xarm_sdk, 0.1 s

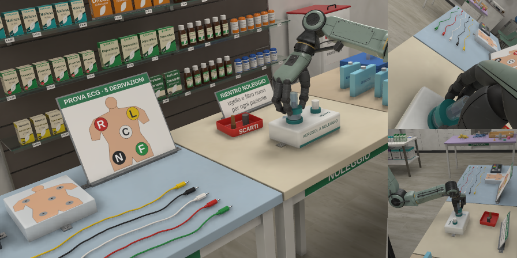R 509 221 969, 0 0 -100, 8 100 0, 42, tips 20 26 148, 32 87 150, 7 87 149, -14 48 74. Base. Camera -395 1202 1452, 77 -51 -37, -59 -80 -12
arm.set_servo_cartesian([508.7, 221.1, 968.6, -179.7, -0.1, 175.6])
arm.set_gripper_position(309)
arm.move_thumb(19.8, 25.9, 148.3)
arm.move_index(31.9, 86.6, 150.0)
arm.move_middle(7.4, 87.2, 149.4)
arm.move_ring(-13.6, 48.4, 73.7)
base.move(0.0, 0.0, 0.0)

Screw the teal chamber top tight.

arm.set_servo_cartesian([508.8, 221.0, 968.5, -179.8, 0.1, 155.8])
arm.set_gripper_position(198)
arm.move_thumb(23.3, 60.9, 137.3)
arm.move_index(29.0, 66.6, 145.0)
arm.move_middle(7.4, 69.2, 143.5)
arm.move_ring(-13.6, 49.4, 70.8)
base.move(-0.1, 0.0, 0.0)
